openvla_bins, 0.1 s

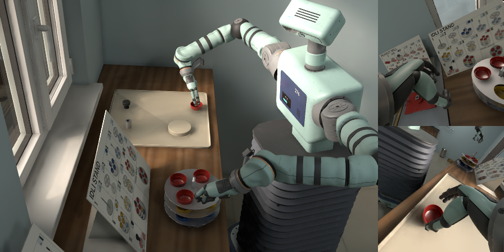R 37 -125 1918, 26 78 57, 5 58 -81, 66, tips 13 0 105, 18 78 106, 3 78 106. L 61 204 1161, -16 57 81, 96 -11 26, 26, tips 13 -13 91, 13 -66 92, 6 -37 63. Base. Camera 1070, 5 -81 -58

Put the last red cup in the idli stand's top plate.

127 133 131 128 127 127 209 128 128 128 128 128 128 128 128 128 128 128 128 128 128 128 83 128 128 128 128 128 128 128 128 128 128 128 128
